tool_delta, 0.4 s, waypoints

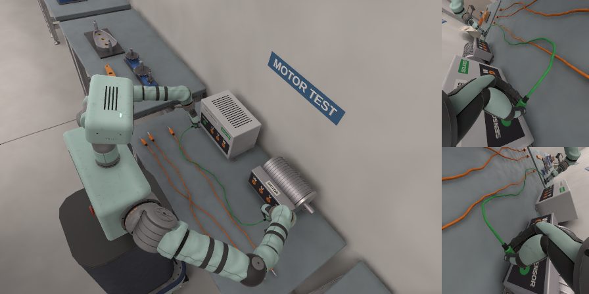R 346 1137 520, 27 96 1, -47 13 87, 9, tips 12 26 105, 18 47 106, 4 48 106. L -3 1137 1034, 10 96 25, -64 -13 76, 10, tips 12 -26 104, 17 -48 105, 4 -48 106. Base. Camera 1208, 10 78 62, 99 -12 0

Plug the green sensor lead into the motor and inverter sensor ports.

R490503508499499488491t502515495i499488495m500495498 L491496508502499511490t502486496i500509497m500505498 B500500500
